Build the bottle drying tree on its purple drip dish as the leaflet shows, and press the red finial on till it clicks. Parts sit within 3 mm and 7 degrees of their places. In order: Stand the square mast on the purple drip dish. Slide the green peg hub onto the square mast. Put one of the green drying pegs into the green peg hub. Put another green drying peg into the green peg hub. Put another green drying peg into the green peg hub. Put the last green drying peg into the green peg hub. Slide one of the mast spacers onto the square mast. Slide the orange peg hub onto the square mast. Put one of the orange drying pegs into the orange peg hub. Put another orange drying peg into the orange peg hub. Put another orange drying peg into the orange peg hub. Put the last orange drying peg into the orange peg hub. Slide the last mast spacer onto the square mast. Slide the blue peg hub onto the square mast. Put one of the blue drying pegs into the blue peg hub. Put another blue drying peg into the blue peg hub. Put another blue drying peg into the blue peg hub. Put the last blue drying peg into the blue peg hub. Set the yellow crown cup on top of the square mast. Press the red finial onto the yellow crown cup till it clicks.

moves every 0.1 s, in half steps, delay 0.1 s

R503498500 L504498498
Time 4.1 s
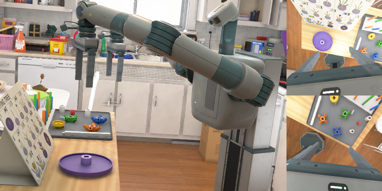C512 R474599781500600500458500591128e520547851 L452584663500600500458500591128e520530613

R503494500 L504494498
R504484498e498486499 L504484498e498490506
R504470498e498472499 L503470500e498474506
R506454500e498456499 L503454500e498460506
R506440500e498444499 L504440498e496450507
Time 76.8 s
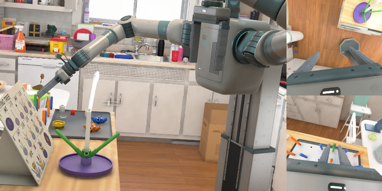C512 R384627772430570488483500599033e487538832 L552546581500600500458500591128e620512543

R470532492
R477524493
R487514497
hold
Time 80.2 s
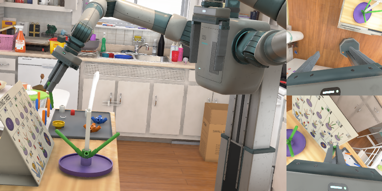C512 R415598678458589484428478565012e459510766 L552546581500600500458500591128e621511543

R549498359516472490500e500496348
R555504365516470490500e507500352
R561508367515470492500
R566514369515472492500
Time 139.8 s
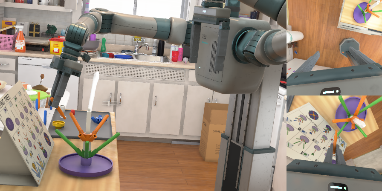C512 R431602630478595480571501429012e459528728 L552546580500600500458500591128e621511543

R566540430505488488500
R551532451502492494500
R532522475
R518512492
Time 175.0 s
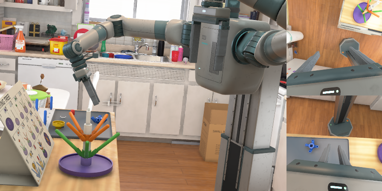C512 R459625748548588498498499400031e473537814 L552546581500600500458500591128e620512543

R480568632
R480566626e529520536
R482562615e523518528
R485550593e517514517
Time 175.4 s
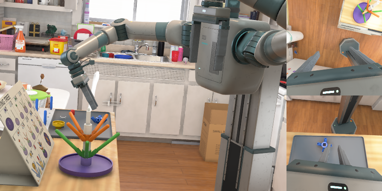C512 R455637771550586498496500400031e479542823 L552546581500600500458500591128e620512543

R490540569e509512511
R494526540
R499520520
hold
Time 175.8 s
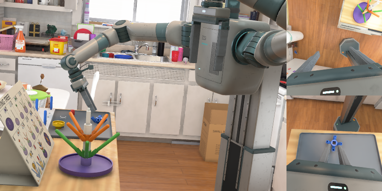C512 R453643780550586498496500400031e481544825 L552546581500600500458500591128e620512543

hold
hold
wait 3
R503498497
hold
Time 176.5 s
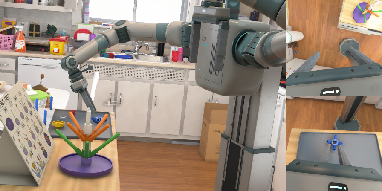C512 R453643780550587498496500400031e481544825 L552546581500600500458500591128e620512543

R503498497
hold
hold
R503522500
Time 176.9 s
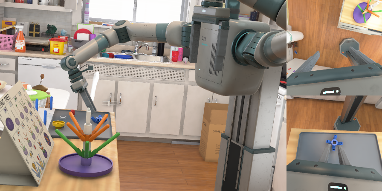C512 R453643780550587498496500400031e481544825 L552546581500600500458500591128e620512543

R503544497
R503558497
R501556498
R503538500
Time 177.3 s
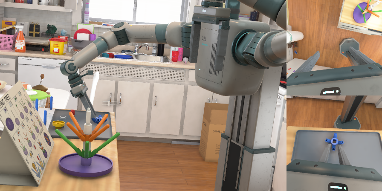C512 R453651779550586498496500400031e479548822 L552546581500600500458500591128e620512543

hold
hold
R503498500499500502469
hold
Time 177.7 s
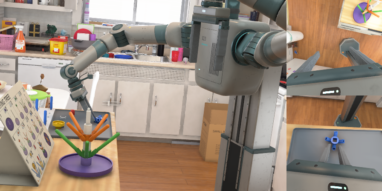C512 R453654779550587498497500400026e479549821 L552546581500600500458500591128e620512543

hold
hold
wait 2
R502484501
R501470498
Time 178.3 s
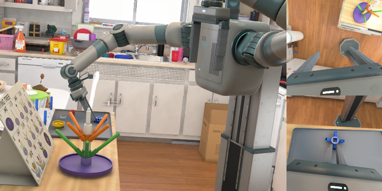C512 R453654779550587498497500400015e479549822 L552546581500600500458500591128e620512543

R502460486
R503456466
R504446435e480478477
R504434408501502498500
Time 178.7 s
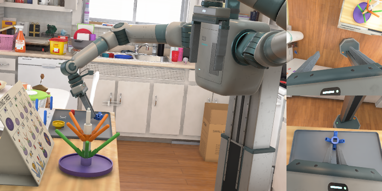C512 R453647775549587498496499400015e479547822 L552546581500600500458500591128e620512543

R505424388501508498500
R506422378500516500500
R506420372498528499500e472476462
R507420371498538499500e477472469
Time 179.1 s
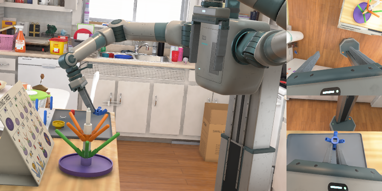C512 R453636758549587496491500400015e475543818 L552546581500600500458500591128e620512543

R505422369498546499500
R505424369498550499500
R504422368498550499500
R504422368498550499500e481472467
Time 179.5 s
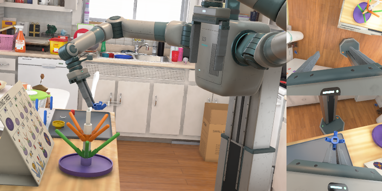C512 R454622734546587482463500407015e471538812 L552546581500600500458500591128e620512543

R505424366498550499500e479466463
R505424366498550499500
R505426366497550497500
R502428367498550499500
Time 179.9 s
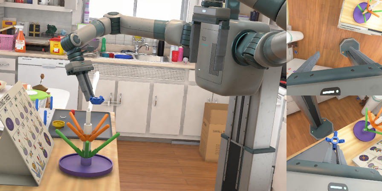C512 R455612715541587471441500419015e469534807 L552546581500600500458500591128e620512543

R504434365498550499500e475462444
R506438362497550500500e475458438
R509446359497550500500e474458429
R510452358497552500500e473460418
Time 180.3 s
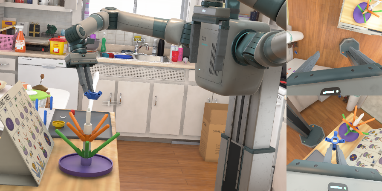C512 R455601692531586460421500439015e465528799 L552546581500600500458500591128e620512543

R512462356498552499500e474456408
R513470357498550499500e476452397
R514478356498550499500e480450387
R516484357497548500500e485450378
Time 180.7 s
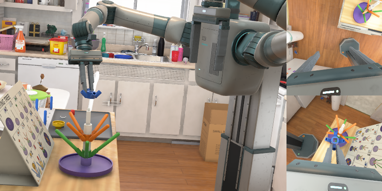C512 R457595668519586453407501464015e461520784 L552546581500600500458500591128e620512543

R515488364497542500500e490452375
R514492377497532500500e495462378
R512496404499520502500e496482401
R510500431e498494426
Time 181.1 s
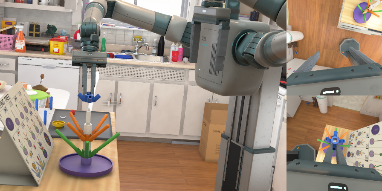C512 R459594646508586449401501486015e459512764 L552546580500600500458500591128e620512543

R506504463
R503506484
hold
hold
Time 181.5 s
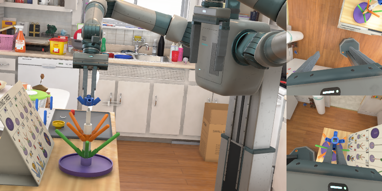C512 R460595639506586449401500488015e459511755 L552546581500600500458500591128e620512543

hold
hold
R502498504500502500500
R502498504
R502502510
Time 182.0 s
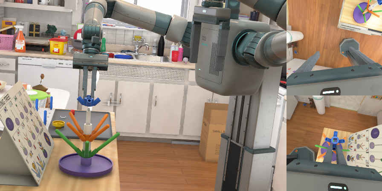C512 R460595639506586449401500489015e459511755 L552546580500600500458500591128e620512543

R501506520501504496500
R502510528502506494500
R504510532502506494500
R503514527503504497500
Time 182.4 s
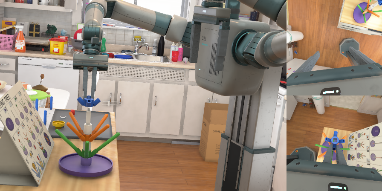C512 R460596641506586449400502491015e458512757 L552546580500600500458500591128e620512543

R504520517
R502528507
R503532503
R502542501e496518486
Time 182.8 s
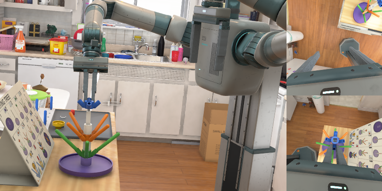C512 R460599644507586450400503492015e458513758 L552546581500600500458500591128e620512543

R503554500502502501500e496522478
R503562500e494530476
R504560498e494532476
R502544501
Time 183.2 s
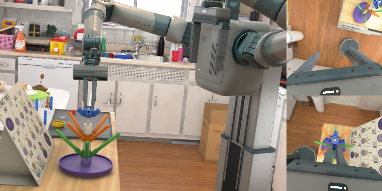C512 R461607643506587451400503493015e457516755 L552546580500600500458500591128e620512543

R502524501
hold
hold
hold
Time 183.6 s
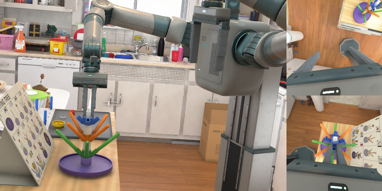C512 R460613643506587451400503493015e457519754 L552546580500600500458500591128e620512543

R503500503500500500516
hold
hold
hold
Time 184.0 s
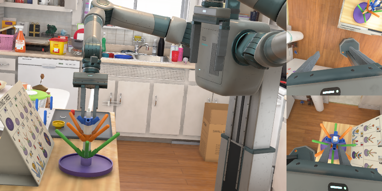C512 R461613643506587451400503493031e457519754 L552546580500600500458500591128e620512543

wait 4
R500498506
hold
hold
hold
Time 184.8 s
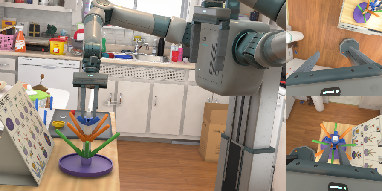C512 R461613643506587451400503493031e457519754 L552546580500600500458500591128e620512543

hold
R500478516
R499460526
R496450531
R495456533
